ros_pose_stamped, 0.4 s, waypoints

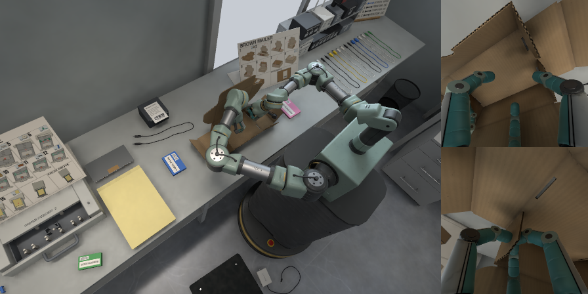R 516 -33 43, 42 -2 -91, 6 100 0, 0, tips 0 -12 131, 2 3 132, -7 3 132. L 500 151 96, 1 -4 -100, 9 100 -4, 74, tips 0 43 146, 39 -24 146, -40 -22 146. Base. Camera 102 771 1190, 28 -40 -87, -67 -73 12
right_pose: {position: {x: 0.5163, y: -0.0331, z: 0.0432}, orientation: {x: 0.029, y: 0.976, z: -0.004, w: 0.215}}
right_gripper: {position: 0.0000}
right_thumb: {thumb_x: 0.0000, thumb_y: -0.0123, thumb_z: 0.1309}
right_index: {index_x: 0.0024, index_y: 0.0026, index_z: 0.1323}
right_middle: {middle_x: -0.0074, middle_y: 0.0026, middle_z: 0.1324}
left_pose: {position: {x: 0.5002, y: 0.1513, z: 0.0961}, orientation: {x: 0.043, y: 0.999, z: -0.020, w: 0.004}}
left_gripper: {position: 0.0738}
left_thumb: {thumb_x: 0.0000, thumb_y: 0.0431, thumb_z: 0.1464}
left_index: {index_x: 0.0386, index_y: -0.0242, index_z: 0.1465}
left_middle: {middle_x: -0.0404, middle_y: -0.0221, middle_z: 0.1463}
base: {forward: 0.0000, left: 0.0000, turn_left: 0.000}

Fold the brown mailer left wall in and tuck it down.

right_pose: {position: {x: 0.5162, y: -0.0331, z: 0.0346}, orientation: {x: 0.029, y: 0.977, z: -0.006, w: 0.210}}
right_gripper: {position: 0.0131}
right_thumb: {thumb_x: 0.0000, thumb_y: 0.0031, thumb_z: 0.1196}
right_index: {index_x: -0.0188, index_y: -0.0112, index_z: 0.1080}
right_middle: {middle_x: 0.0157, middle_y: -0.0093, middle_z: 0.1092}
left_pose: {position: {x: 0.5119, y: 0.2869, z: 0.1215}, orientation: {x: 0.045, y: 0.987, z: -0.155, w: 0.015}}
left_gripper: {position: 0.0704}
left_thumb: {thumb_x: 0.0000, thumb_y: 0.0429, thumb_z: 0.1459}
left_index: {index_x: 0.0375, index_y: -0.0217, index_z: 0.1459}
left_middle: {middle_x: -0.0380, middle_y: -0.0212, middle_z: 0.1461}
base: {forward: 0.0001, left: 0.0000, turn_left: 0.000}
